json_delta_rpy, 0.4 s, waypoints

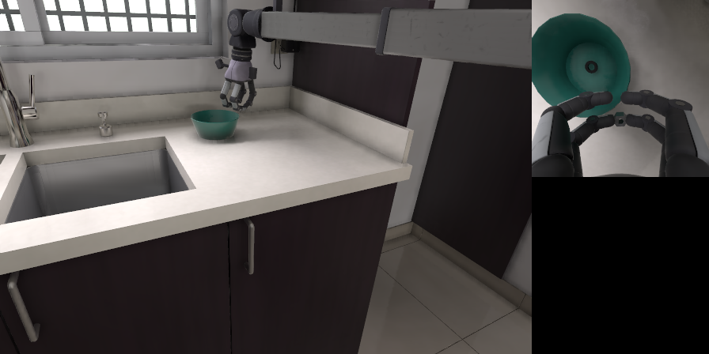R 1048 -515 996, 9 -2 -100, -18 -98 0, 9, tips 18 -17 128, 18 9 127, -18 14 130, -18 -15 130. Camera 636 417 1260, 29 -85 -44, -94 -33 3

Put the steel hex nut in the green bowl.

{"arm": {"position": {"x": 42.6, "y": 45.8, "z": 2.3}, "rotation": {"roll": -0.3, "pitch": -3.8, "yaw": -12.3}, "thumb": {"thumb_x": 0.0, "thumb_y": -0.1, "thumb_z": 0.0}, "index": {"index_x": 0.0, "index_y": -0.3, "index_z": 0.4}, "middle": {"middle_x": 0.0, "middle_y": -7.5, "middle_z": -3.6}, "ring": {"ring_x": 0.0, "ring_y": 6.8, "ring_z": -3.2}}}
